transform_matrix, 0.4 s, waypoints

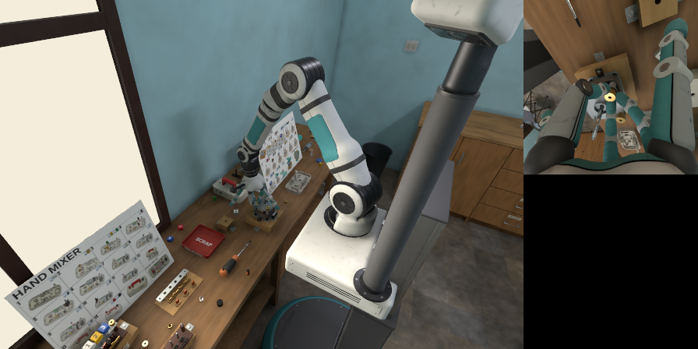R 468 -108 120, -14 0 -99, 30 -95 -4, 14, tips 0 -15 146, 102 -33 138, 9 11 147, -9 13 146, -105 -34 136. Base. Camera -21 662 958, 41 -69 -60, -85 -52 2
matrix: 0.945 0.297 -0.137 0.468 0.300 -0.954 -0.002 -0.108 -0.132 -0.039 -0.991 0.120; gripper: 0.014; thumb: 0.000 -0.015 0.146; index: 0.102 -0.033 0.138; middle: 0.009 0.011 0.147; ring: -0.009 0.013 0.146; little: -0.105 -0.034 0.136
base: 0.000 0.000 0.000

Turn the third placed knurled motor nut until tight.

matrix: 0.964 0.227 -0.138 0.467 0.230 -0.973 0.008 -0.108 -0.132 -0.039 -0.990 0.121; gripper: 0.018; thumb: 0.000 -0.017 0.147; index: 0.107 -0.035 0.134; middle: 0.009 0.012 0.147; ring: -0.010 0.015 0.147; little: -0.109 -0.036 0.132
